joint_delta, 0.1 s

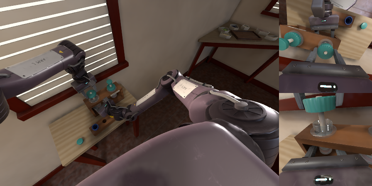R joints 59 25 -120 81 39 -32 -104, 594 -1 72, 85 42 -31, 44 -90 0, 58. L joints 98 -6 -120 48 -72 26 164, 597 1 187, 0 0 -100, -30 95 0, 54. Torso joints 804. Base. Camera 120 -40 706, 50 -32 -80, -53 -85 0

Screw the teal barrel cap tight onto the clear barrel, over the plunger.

L476496496488515487499495 B500500500
